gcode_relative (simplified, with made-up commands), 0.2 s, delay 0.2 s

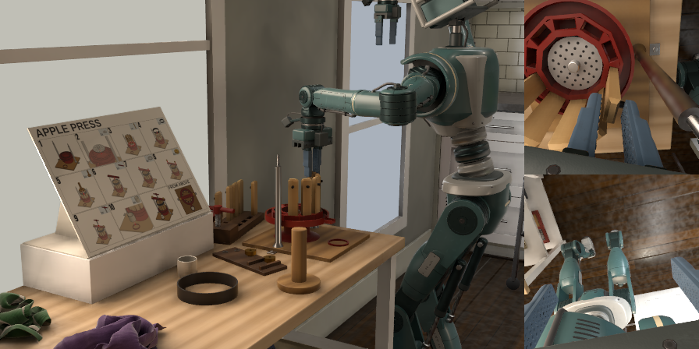R 313 -161 523, 0 0 -100, 0 -100 0, 110. L 283 429 185, 0 1 -100, -31 -95 0, 21. Base. Camera -605 2162 601, 51 -84 -21, -86 -52 0

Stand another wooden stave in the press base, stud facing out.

T2 G91 G1 X12.6 Y-2.5 Z35.9 A0.4 B0.2 C-8.0 S20.8
